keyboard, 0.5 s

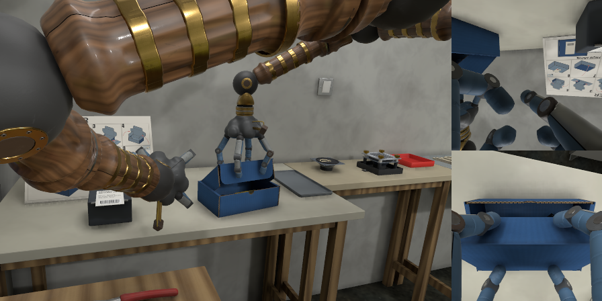R 75 325 1071, 3 100 -6, -96 5 27, 111, tips 0 -65 179, 65 0 178, 0 66 179, -65 1 179. L -152 302 875, -7 30 95, -71 66 -26, 15, tips 0 0 179, 34 0 132, 0 -34 132, -34 0 132. Base. Camera 457, 1 24 97, 100 -5 0

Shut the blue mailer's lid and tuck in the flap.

R> x15 middle 0 -1 0 ring 0 -1 0 L> a54 f7 s23 i1 q11 l17
